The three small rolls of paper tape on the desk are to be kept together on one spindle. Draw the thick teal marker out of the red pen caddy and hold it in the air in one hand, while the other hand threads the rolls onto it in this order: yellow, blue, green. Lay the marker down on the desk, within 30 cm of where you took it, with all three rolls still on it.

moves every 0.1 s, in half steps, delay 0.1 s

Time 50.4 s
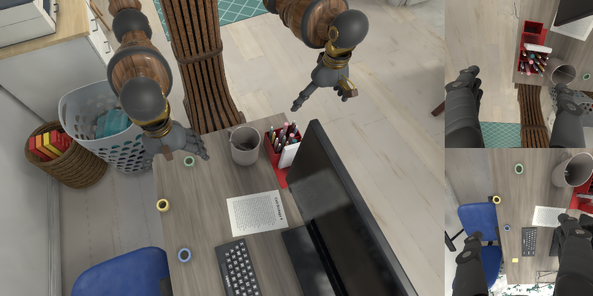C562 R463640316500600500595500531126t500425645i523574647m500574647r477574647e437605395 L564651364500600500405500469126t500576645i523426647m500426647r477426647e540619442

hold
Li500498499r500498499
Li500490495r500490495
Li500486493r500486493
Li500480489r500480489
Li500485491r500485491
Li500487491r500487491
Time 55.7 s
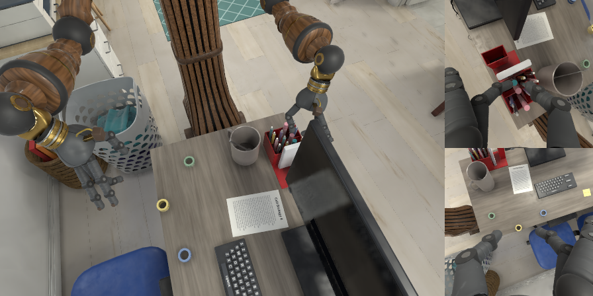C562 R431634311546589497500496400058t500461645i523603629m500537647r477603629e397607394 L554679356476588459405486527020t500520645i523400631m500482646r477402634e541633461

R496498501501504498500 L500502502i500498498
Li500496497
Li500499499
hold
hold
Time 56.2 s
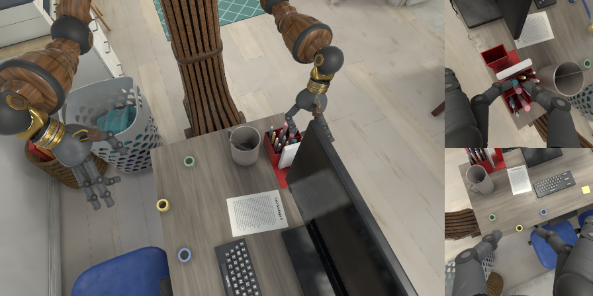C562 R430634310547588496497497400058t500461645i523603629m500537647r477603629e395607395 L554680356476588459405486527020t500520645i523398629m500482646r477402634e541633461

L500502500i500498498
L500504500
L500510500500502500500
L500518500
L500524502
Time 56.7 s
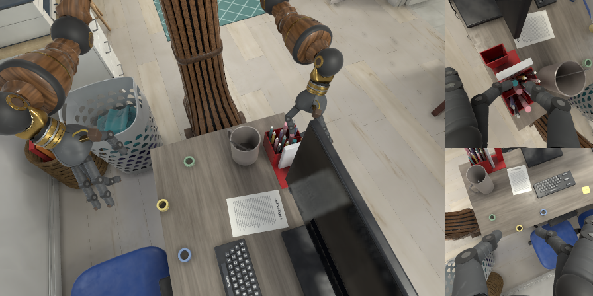C562 R430634311547588496497497400058t500461645i523603629m500537647r477603629e395607395 L554682356476588460405486527020t500520645i523399631m500482646r477402634e541633461

L500526502
L500524502
L500520500
L500514500
L500506500
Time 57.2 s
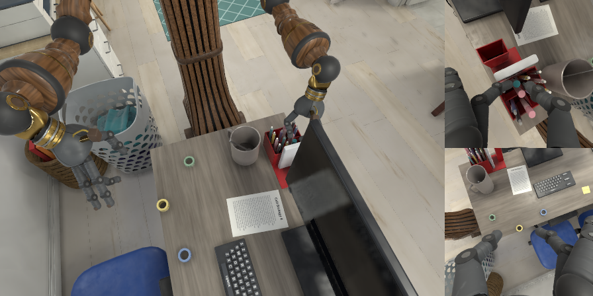C562 R430634311547588496497497400058t500461645i523603629m500537647r477603629e395607395 L554688356476588460405486527020t500520645i523399631m500482646r477402634e541633461

hold
hold
hold
L500500502
hold
L500500502
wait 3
L500502502
L500506502
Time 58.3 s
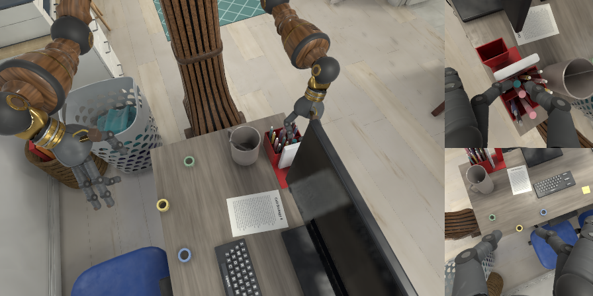C562 R430634311547588496497497400058t500461645i523603629m500537647r477603629e395607395 L554689356476588460405486527020t500520645i523399631m500482646r477402634e541633461

L500512500
L500516500
L498518500
L499520502
L500518500
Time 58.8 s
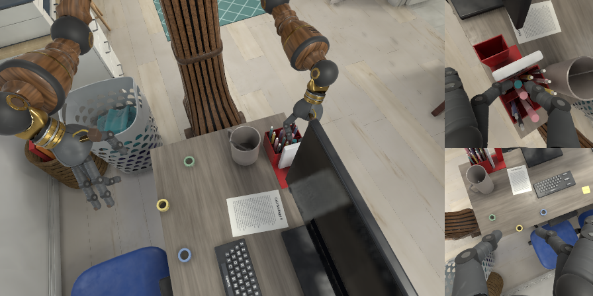C562 R430634310547588496497497400058t500461645i523603629m500537647r477603629e395607395 L554693356476588460405486527020t500520645i523399631m500482646r477402634e541633461

L500514500
L500508500
hold
hold
Lt500495500i500498498m500504500r500495496
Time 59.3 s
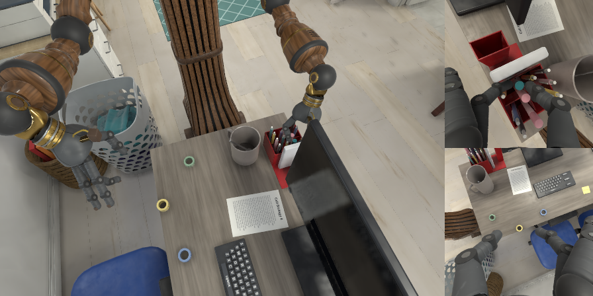C562 R430634310547588496497497400058t500461645i523603629m500537647r477603629e395607395 L554696356476588460405486527020t500520645i523399631m500482646r477402634e541632460

Lm500505500
Lt500495500
Lt500495500m500505500
Lt500495498i500498498m500507497
Lt500486494i500501500m500521490r500502501
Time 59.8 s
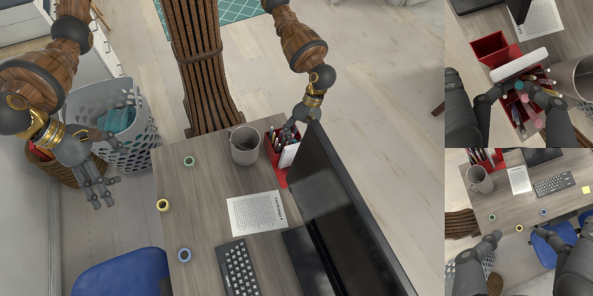C562 R430634311547588496497497400058t500461645i523603629m500537647r477603629e395607395 L554696356476588460405486527013t500515646i523400631m500485647r477399630e541632460

Lt500478488i500504503m500533480r500505504
Lt500477487i500506505m500535478r500507506
Lt500477488i500505504m500535479r500506504
Li500503502r500504503
Li500503502r500503502
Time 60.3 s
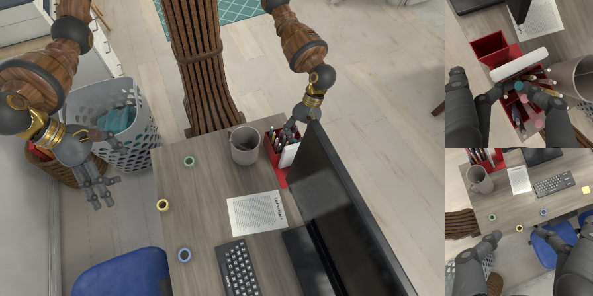C562 R430634310547588496497497400058t500461645i523603629m500537647r477603629e395607395 L554696356476588460405486527008t500513644i523408638m500487646r477408638e541632460

L500494500r500505503
L500490500i500503502r500503502
L500486500i500503502r500503502
L500484502r500504502
L500488502r500502501
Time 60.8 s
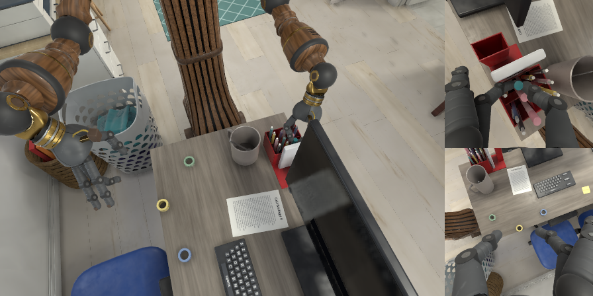C562 R430634310547588496497497400058t500461645i523603629m500537647r477603629e395607395 L554694356476588460405486527008t500513644i523412641m500487646r477412641e541633460

L500494500r500502501
L500496500r500503501
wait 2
Lr500504502
hold
L500498500
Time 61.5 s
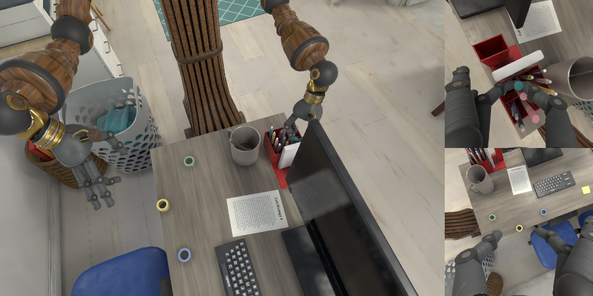C562 R430634310547588496497497400058t500461645i523603629m500537647r477603629e395607395 L554693356476588460405486527008t500513644i523413641m500487646r477418643e541633461

hold
hold
hold
L500494500
L500486500
L500472500
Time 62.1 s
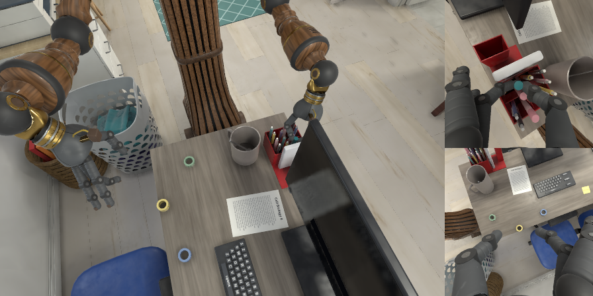C562 R430634310547588496497497400058t500461645i523603629m500537647r477603629e395607395 L555692356476588460405486527008t500513644i523413641m500487646r477421645e541633461

L498458500
L498440500
L498428500
L500422500
L500420500
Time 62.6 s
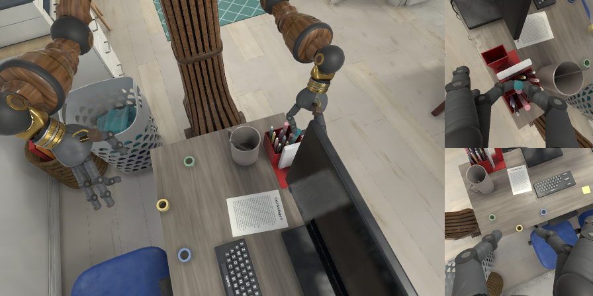C562 R430634311547588496497497400058t500461645i523603629m500537647r477603629e395607395 L554677356476588459405487527008t500513644i523413641m500487646r477421645e541633461

L500418500
L500420500
L499430502500502500500
L496442501498506499500
L494458501493510498500
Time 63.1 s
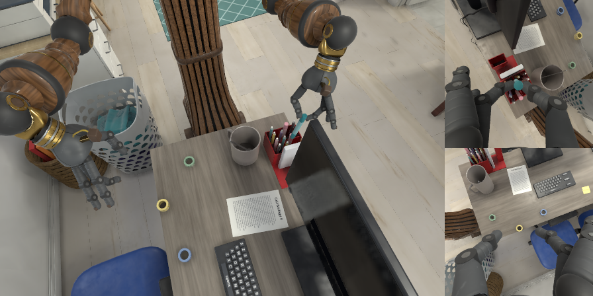C562 R430634310547588496497497400058t500461645i523603629m500537647r477603629e395607395 L554656356476588459405487528008t500513644i523413641m500487646r477421645e542631458

L492472502491512496500
L493480504490514494500
L491482504490514494500
L488484503488516495500
L486482503486518493500
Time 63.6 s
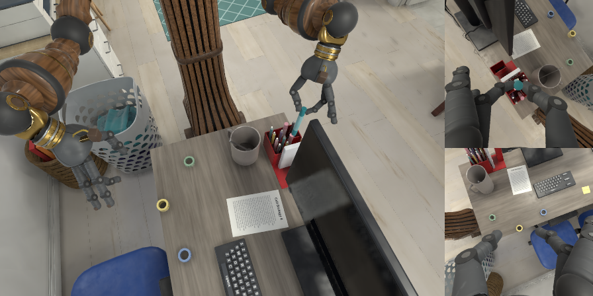C562 R430634311547588496497497400058t500461645i523603629m500537647r477603629e395607395 L552649357475586455409495540008t500513644i523413641m500487646r477421645e542631458

L487482505484520492500
L485480506483522490500t500479489m500536478r500501500
L483478506481522490500
L481478507479524489500
L479480507478526487500
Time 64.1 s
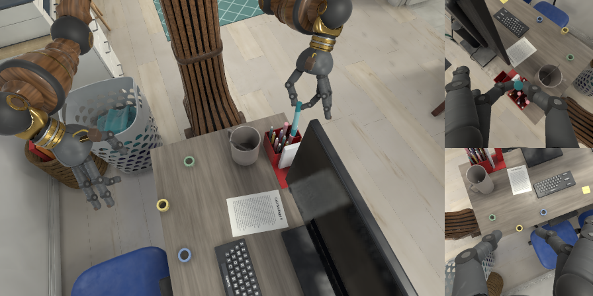C562 R430634310547588496497497400058t500461645i523603629m500537647r477603629e395607395 L548644358472580446419511557008t500513644i523413641m500487646r477422645e540634462

L479480507478528487500
L479482507476528487500
L479482507476526487500
L479484505476526487500
L481484505474526486500
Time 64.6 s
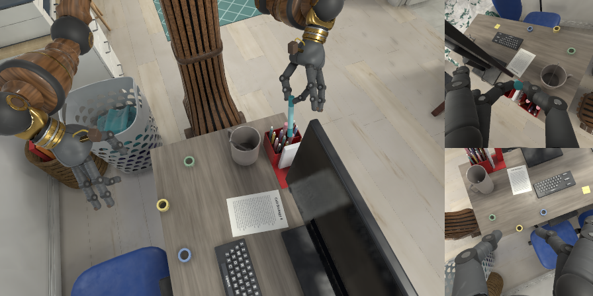C562 R430634310547588496497497400058t500461645i523603629m500537647r477603629e395607395 L542639359467571438439534571008t500513644i523413641m500487646r477422645e537637467

L481486505474524486500
L480486503474524486500
L482488500476524485500
L484488500474524486500
L484486500474524486500
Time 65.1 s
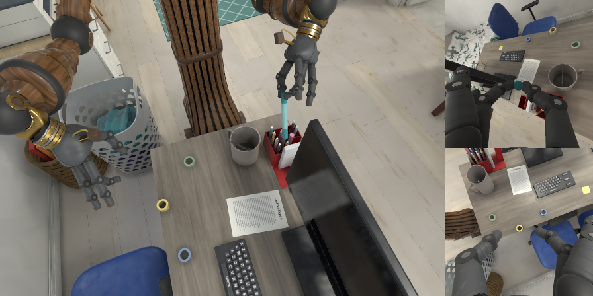C562 R430634311547588496497497400058t500461645i523603629m500537647r477603629e395607395 L536635359461560430462559572008t500513644i523413641m500487646r477422645e535639472

L486486501473522484500
L485486499473520484500
L487486499471520484500
L489484499471520482500
L491484498473520482500
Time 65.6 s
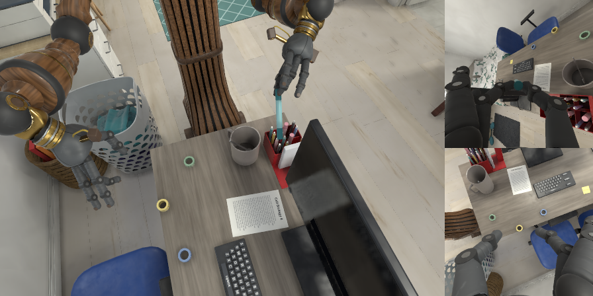C562 R430634311547588496497497400058t500461645i523603629m500537647r477603629e395607395 L532631359455548425487580559008t500513644i523413641m500487646r477422645e534640476

L491482496471518482500
L491480496471518482500
L489480499471518482500
L491480498471516482500
L492480500470516481500
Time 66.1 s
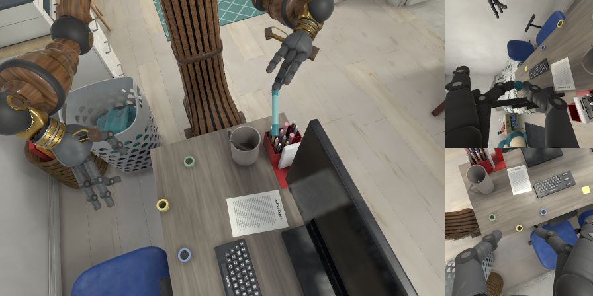C562 R430634310547588496497497400058t500461645i523603629m500537647r477603629e395607395 L530626358449535422511593535008t500513644i523413641m500487646r477422645e535640478

L492478500470516481500
L492480500470516481500
L492480500471514482500
L490480502471514482500
L489480505469514481500
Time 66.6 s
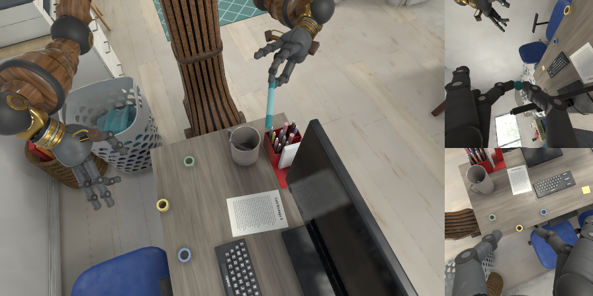C562 R430634310547588496497497400058t500461645i523603629m500537647r477603629e395607395 L527620358443524421531595506008t500513644i523413641m500487646r477422645e536641478

L489480505469512481500
L489480505469512483500
L487480505469512483500
L487482507469512481500
L487484507469512481500
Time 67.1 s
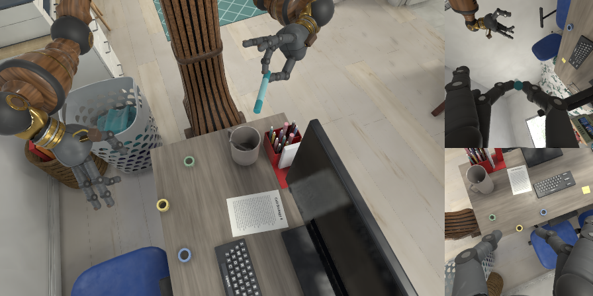C562 R430634311547588496497497400058t500461645i523603629m500537647r477603629e395607395 L524615359437511423547585474008t500513644i523413641m500487646r477422645e536641479

L487482507469512483500
L487482507467512483500
L488482509467510481500
L488482509467510481500
L486482510469510481500
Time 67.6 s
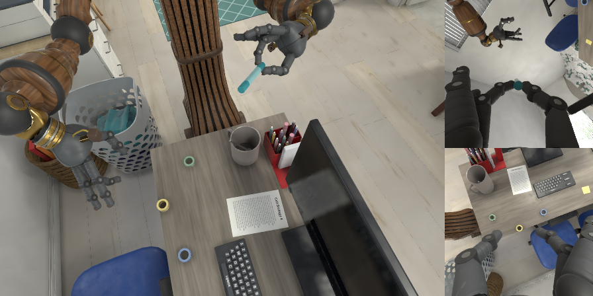C562 R430634310547588496497497400058t500461645i523603629m500537647r477603629e395607395 L520610361430501429556563446008t500513644i523413641m500487646r477422645e536641479

L488482509469510483500
L488480509467510483500
L488480511467510483500
L488482511467510483500
L490482511469508485500
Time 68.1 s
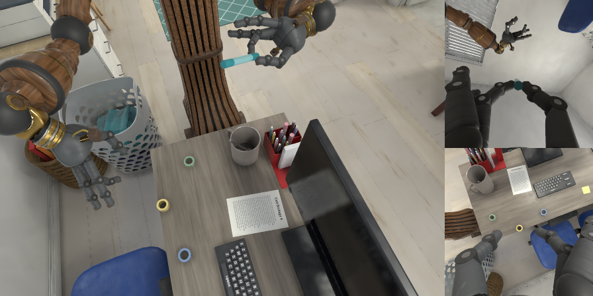C562 R430634310547588496497497400058t500461645i523603629m500537647r477603629e395607395 L517605364423492437558533425008t500513644i523413641m500487646r477422645e536640477

L492484510474508488500
L496488507481506490500
L497494503490502494500
hold
hold
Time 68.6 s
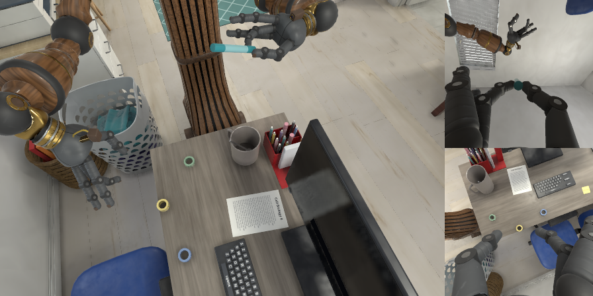C562 R430634310547588496497497400058t500461645i523603629m500537647r477603629e395607395 L515602365419489442556514419008t500513644i523413641m500487646r477422645e537639475

L500498502
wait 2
R500502500 L500504500t500480490m500537477
R500510500e501510498 L500512500e500512498
R500520500e501522498 L498520500e500522498
R500528500e502530500 L500526500e500530498
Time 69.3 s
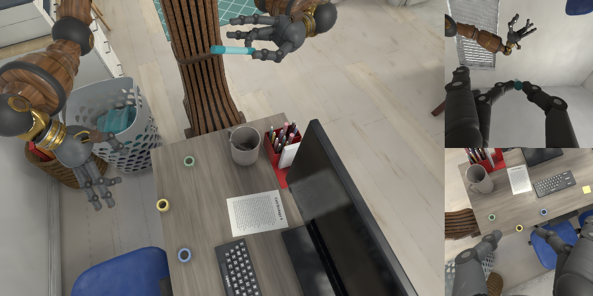C562 R430636311547588496497497400058t500461645i523603629m500537647r477603629e395608395 L515604366419489442556514419008t500513644i523413641m500487646r477422645e537640475

R500532500e502534500 L500532500e502534500
R500540502e502540500 L500540502e500540500
R500548502e500544502 L500548502e499542502
R500548500e502542501 L500550500e499542502
R500546500e502542500 L500546500e500540500
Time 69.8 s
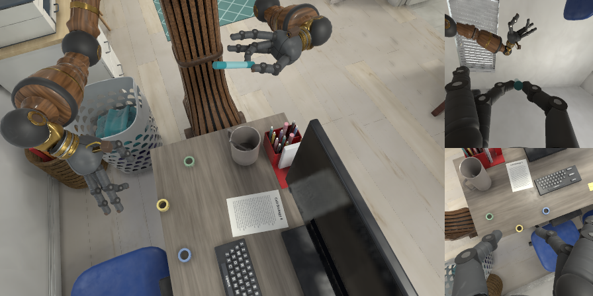C562 R430647311547588496497497400058t500461645i523603629m500537647r477603629e395618395 L515615366419489442556514419008t500513644i523413641m500487646r477422645e537650476

R500540500e500540500 L500540500e500540500
R500540502e500540500 L500538502e500540500
R500536502e500538500 L500536502e500540500
R499538502e500538500 L499538502e500540500
R498536500e500538498 L498538500e500540498
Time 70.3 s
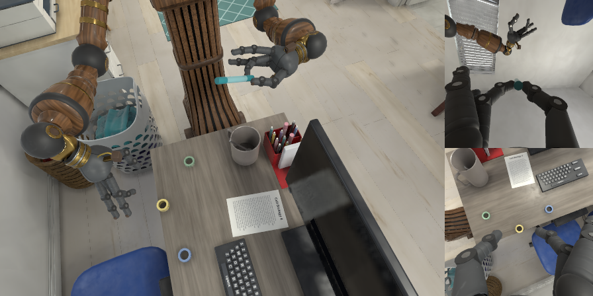C562 R430658311547588496497497400058t500461645i523603629m500537647r477603629e396629395 L515626366419489442556514419008t500513644i523413641m500487646r477422645e537661476

R500540500e502540500 L500540500e500540498
R500540500e502540500 L500540500e502540500
R500538500e502540500 L500538500e502540500
R500536500e501540498 L500536502e501540498
R500540502e500540500 L500540502e502542500
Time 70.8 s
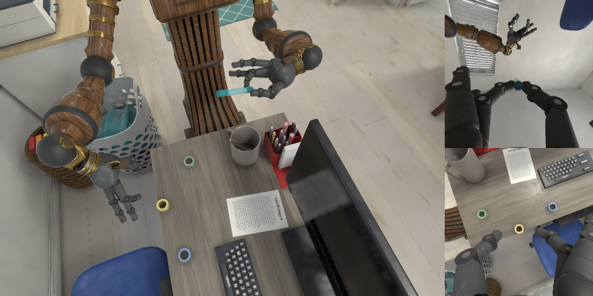C562 R430669310547588496497497400058t500461645i523603629m500537647r477603629e395640395 L515637365419489442556514419008t500513644i523413641m500487646r477422645e537672476

R500540502e500540500 L500540500e500540500
R500538500e500538500 L500538500e500540498
R500540500e502540500 L500540500e500540500
R500540502e500540500 L500540500e500540500
R500536502e500538500 L500536502e500540498
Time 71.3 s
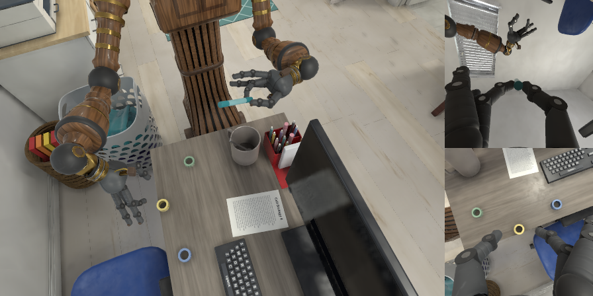C562 R430681310547588496497497400058t500461645i523603629m500537647r477603629e396651395 L515648365419489442556514419008t500513644i523413641m500487646r477422645e537683476

R498536500e500538498 L499536502e500540500
R498540500e500540498 L498540500e500540500
R500540500e502540500 L500540500e500540500
R500538500e502540500 L500538500e502540500
R500538500e502540500 L500540500e502540500
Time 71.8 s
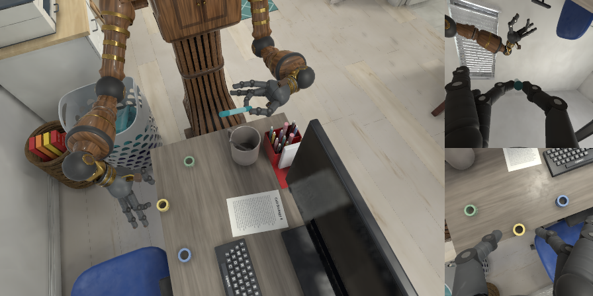C562 R430691310547588496497497400058t500461645i523603629m500537647r477603629e395662395 L515659366419489442556514419008t500513644i523413641m500487646r477422645e537694476

R500540502e500540500 L500540502e500540500
R500538502e500540500 L500538502e502540500
R500538500e502540500 L500538500e500540500
R500540500e502540500 L500540500e500540498
R500536500e500540500 L500536500e500540498
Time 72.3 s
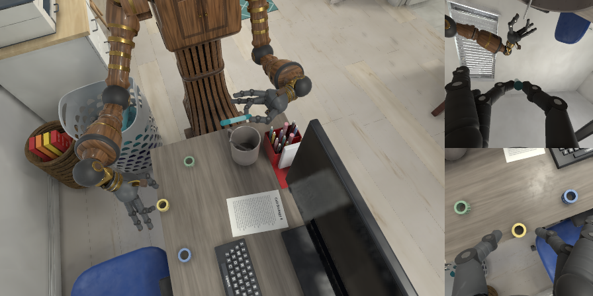C562 R430702310547588496497497400058t500461645i523603629m500537647r477603629e395673395 L515670366419489442556514419008t500513644i523413641m500487646r477422645e537705476

R500530502e500538498 L500530502e501540496
R498520500e499530496 L500520502e501532496
R498512500e501516498 L500512500e501518498
hold
R500502502
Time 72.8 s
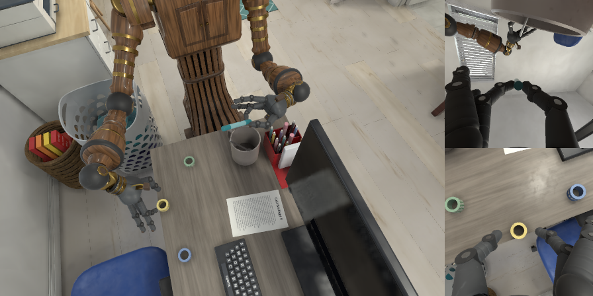C562 R430709310547588496497497400058t500461645i523603629m500537647r477603629e395682394 L515676365419489442556514419008t500513644i523413641m500487646r477422645e537714475

hold
hold
hold
R500508500
R500518502
R500532502
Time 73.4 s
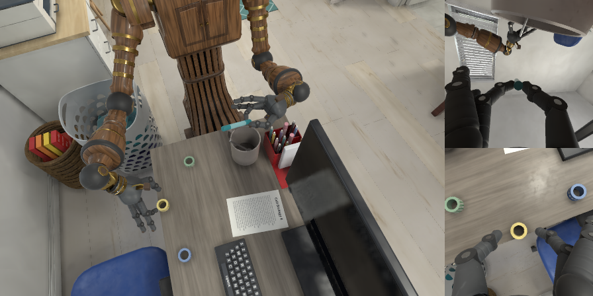C562 R430709310547588496497497400058t500461645i523603629m500537647r477603629e395682395 L515676365419489442556514419008t500513644i523413641m500487646r477422645e537714475

R502542501500500502500
R502538501
R500524502
R500510502 Lt500480491m500537476
L499500502
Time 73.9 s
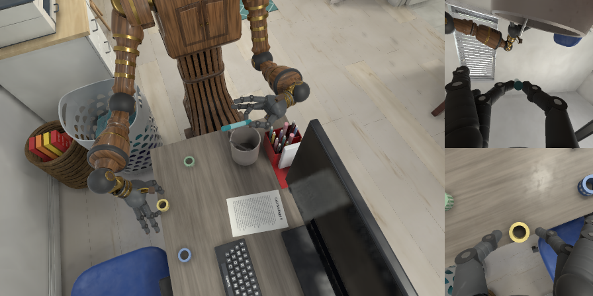C562 R430718311546589497497498400058t500461645i523603629m500537647r477603629e396684396 L515677365419489442556514419008t500513644i523413641m500487646r477422645e537714475

R500500500
hold
R500500500
R500504500
R498510500
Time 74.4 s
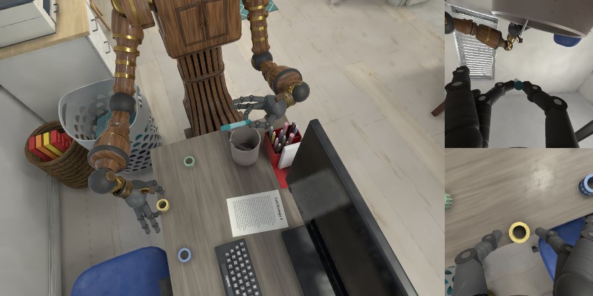C562 R430719311546589496497498400058t500461645i523603629m500537647r477603629e396684396 L515677366419489442556514419008t500513644i523413641m500487646r477422645e537714475

R498520500
R498528500500500498500
R500528500
R500524500t500504500m500496500
R500516500t500512500m500488500
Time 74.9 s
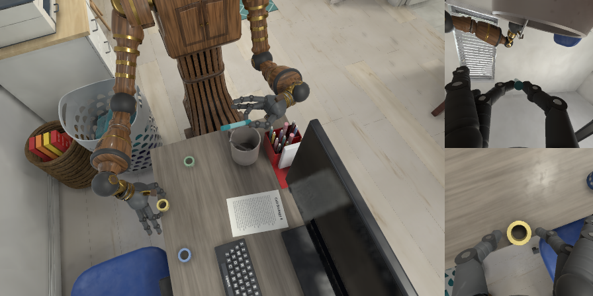C562 R430725311547588496497497400058t500461645i523603629m500537647r477603629e396686397 L515677366419489442556514419008t500513644i523413641m500487646r477422645e537714475

Rt500512500m500488500
R500500500t500512500m500488500
R500500500t500502499i500499501m500497499r500499501
Rt500505498i500496503m500490497r500496503
Rt500510497i500494505m500482494r500494505
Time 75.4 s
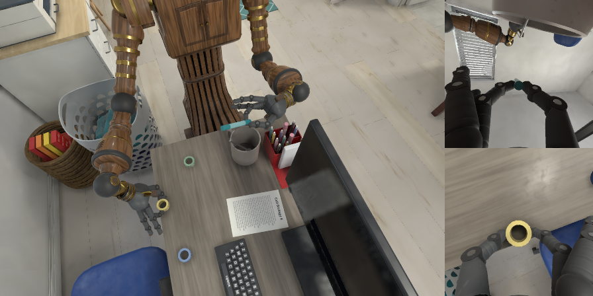C562 R430727311547588496497497400040t500470645i523603629m500527647r477603629e397686398 L515677366419489442556514419008t500513644i523413641m500487646r477422645e537714475

Rt500513496i500494505m500480493r500494505
Rt500514497i500494505m500483495r500494505
Ri500494505r500494505
Ri500493505r500493505
R500496500i500493504m500483495r500493504
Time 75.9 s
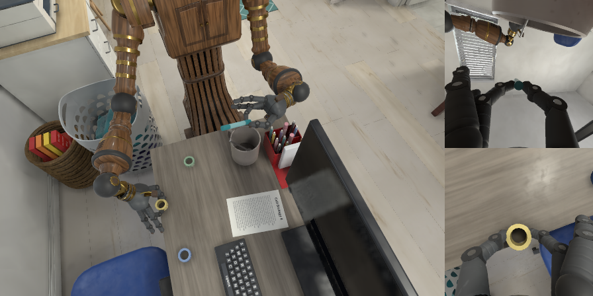C562 R430727311547588496497497400032t500473644i523594636m500523646r477594636e397686398 L515677366419489442556514419008t500513644i523413641m500487646r477422645e537714475

R500494502i500494504r500494504
R505482503i500493504r500493504
R510464506i500493504r500493504
R519442512503500497500
R531426517506500490500
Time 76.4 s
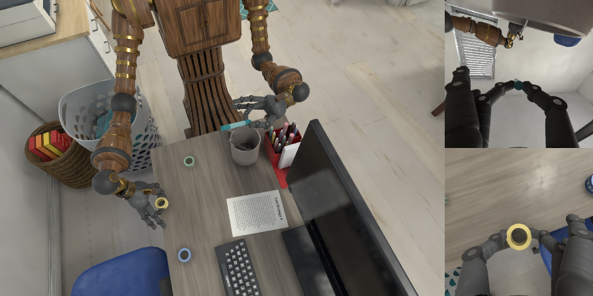C562 R432721311547588496497498400031t500474645i523583643m500523646r477583643e397686398 L515677366419489442556514419008t500513644i523413641m500487646r477422645e537714475

R543420522511498485500i500497501r500497501
R548420527515498478500
R552422528518498473500i500497501r500497501
R554422528519498470500
R557422529519496470500
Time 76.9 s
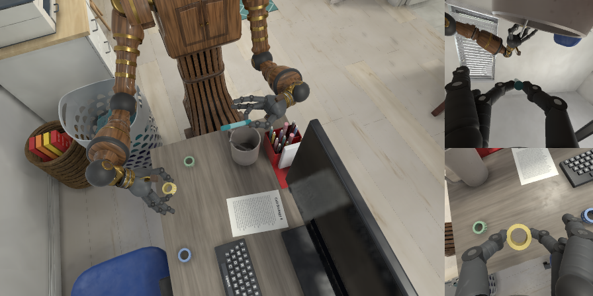C562 R445700318563578507499510401031t500474645i523579644m500523646r477579644e398683395 L515677366419489442556514419008t500513644i523413641m500487646r477422645e537714475

R557422531519496470500
R557424531519498470500
R557424531519498470500
R555422532519496470500
R553422530521496470500
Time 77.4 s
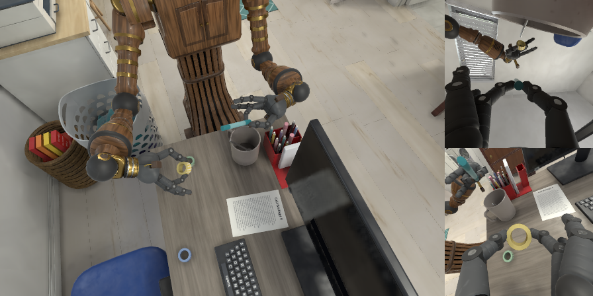C562 R461678327580555521506528404031t500474645i523579645m500523646r477579645e402681392 L515677366419489442556514419008t500513644i523413641m500487646r477422645e537714475

R555424530522496472500
R557426531520496472500
R560434533520496472500
R562446534518496473500
R558462533515496478500
